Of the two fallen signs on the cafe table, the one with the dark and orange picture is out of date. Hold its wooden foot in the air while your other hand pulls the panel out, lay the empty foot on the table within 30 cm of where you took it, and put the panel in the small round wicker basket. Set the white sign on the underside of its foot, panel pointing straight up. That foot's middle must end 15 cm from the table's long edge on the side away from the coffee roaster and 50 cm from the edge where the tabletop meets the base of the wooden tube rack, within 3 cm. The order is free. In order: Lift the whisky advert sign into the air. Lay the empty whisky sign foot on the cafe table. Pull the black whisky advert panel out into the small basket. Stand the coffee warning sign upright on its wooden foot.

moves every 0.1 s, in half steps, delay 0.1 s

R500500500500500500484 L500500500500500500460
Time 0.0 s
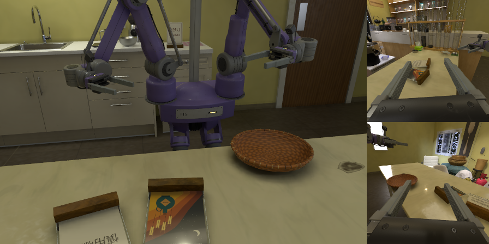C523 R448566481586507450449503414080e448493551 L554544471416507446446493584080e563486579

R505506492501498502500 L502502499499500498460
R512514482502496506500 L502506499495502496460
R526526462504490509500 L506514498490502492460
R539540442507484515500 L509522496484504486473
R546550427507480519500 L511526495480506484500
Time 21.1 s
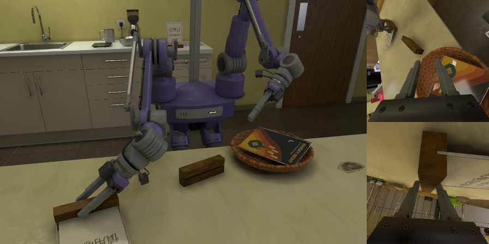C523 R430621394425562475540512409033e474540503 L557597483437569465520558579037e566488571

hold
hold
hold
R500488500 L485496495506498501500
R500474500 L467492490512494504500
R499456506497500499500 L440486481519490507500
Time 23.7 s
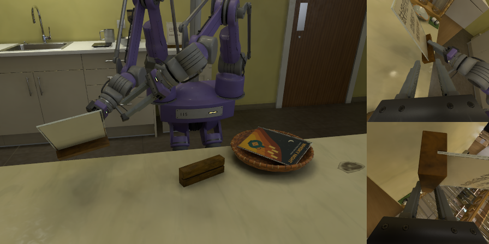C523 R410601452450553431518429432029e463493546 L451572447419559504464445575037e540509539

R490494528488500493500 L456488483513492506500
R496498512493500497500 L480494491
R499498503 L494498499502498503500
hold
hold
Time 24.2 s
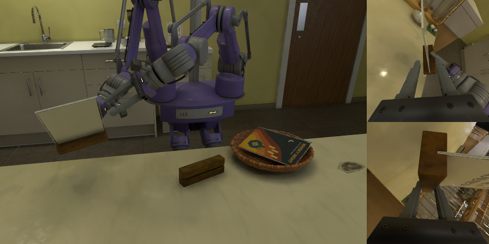C523 R408600457452549428515423438029e462492548 L443570444417555505462437568037e536515535

R501500502499500498500 L491506501499500498497
L478514500499500498492
L461526502500500500500
R500498500 L446534501500500500493
L440538503
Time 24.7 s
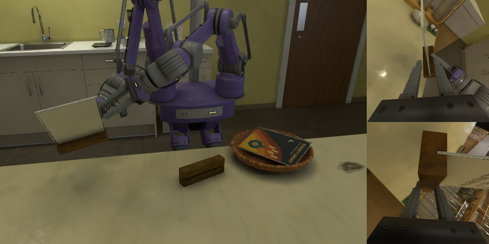C523 R408600457452550428515423438029e462492548 L437574444417555504462437568023e533517534

L443538504
L456530502498498501500
L471520502
L487508501
L496502500500500500497
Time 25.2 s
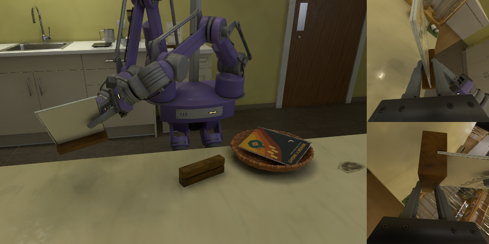C523 R408600457452550428515423438029e462492548 L425582445417555504462438568023e527524531

hold
L500500500500500500478
hold
hold
hold
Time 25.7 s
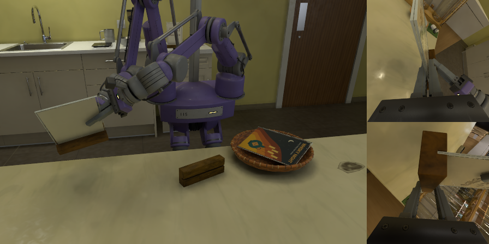C523 R408600457452550427515423438029e462492548 L425582445417555504462438568003e526525531

hold
hold
R500500500500500500531
hold
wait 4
R499498503
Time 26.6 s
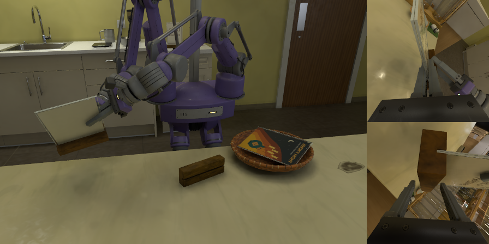C523 R408600457452550427515423438060e462492548 L425583445417556503461438568003e526525531

R500494507
R501488513
R504484521 L503500501497500499500
R503480527 L506506501489500498500
R502478529 L509514499479502497500
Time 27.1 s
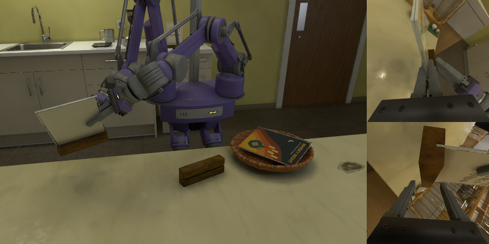C523 R408597460452550427515423438060e463490552 L425583445417556502461440570003e526524531

R502476529 L511522498471500495500
R504478528 L513524499467500493500
R503480527 L514524500466500491500
R501484521 L513524499466500491500
R501490513 L513524499464502492500
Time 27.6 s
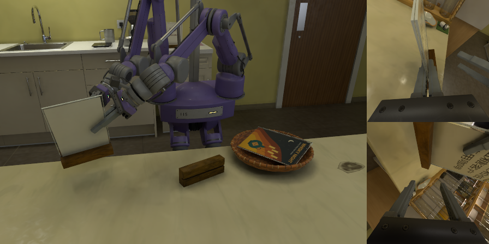C523 R409591468452550427515423438060e468486563 L428589444421560485458465584003e528517536

L513524499464502492500
L513524499467500493500
L512524500470500493500
L509526499477500494500
L504528500486500497500
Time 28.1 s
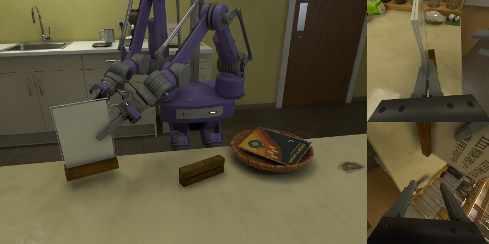C523 R409591469452550427515423438060e469486565 L431596444426558467457496590003e528513540

L502532499
L502532499
L500526500
L500518500
L501510502
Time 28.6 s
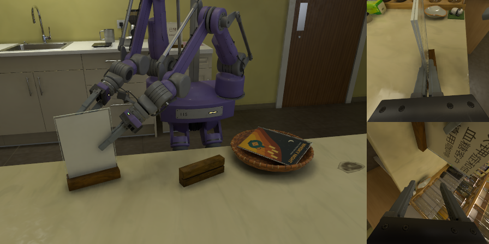C523 R409591469452550427515423438060e469486565 L432604444426558465457500590003e527516538

hold
hold
hold
L500500500500500500529
hold
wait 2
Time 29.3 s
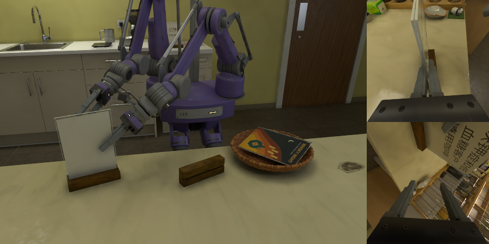C523 R409591469452549427515423438060e469486565 L432605444426557465457500590010e527517537

hold
hold
L504496502500500500540
L513490506500500500540
L528480513500500500534
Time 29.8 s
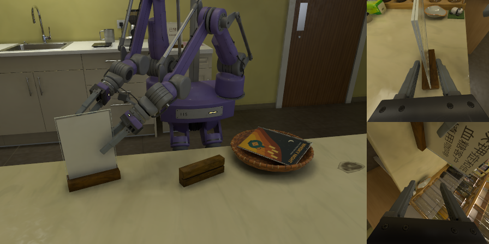C523 R409591469452550427515423438060e469486565 L432605444426557465457500590046e527516538

L544466520
L554458525
L559454529
L557456530
L556456528
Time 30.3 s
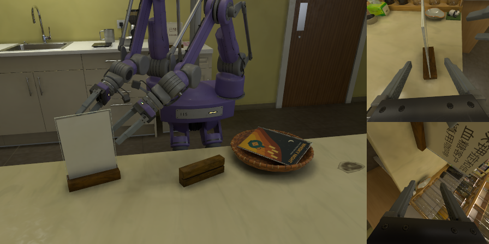C523 R409591469452549427515423438060e469486565 L444595449426557464457500590080e535506544

L547462522
L533474514
L517486508
L507496503
hold
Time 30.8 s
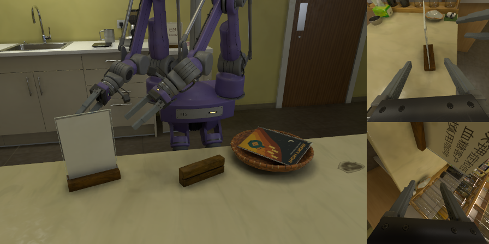C523 R409591469452549427515423438060e469486565 L455587455426557465457500590080e542498552

L500500500
hold
hold
hold
hold
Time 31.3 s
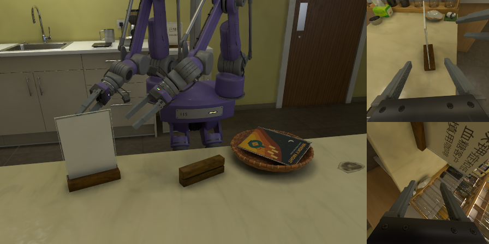C523 R409591469452549427515423438060e469486565 L455587455426557465457500590080e542498552

hold
hold
hold
hold
hold
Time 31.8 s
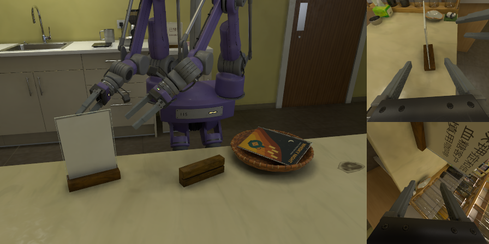C523 R409591469452549427515423438060e469486565 L455587455426557465457500590080e542498552

done
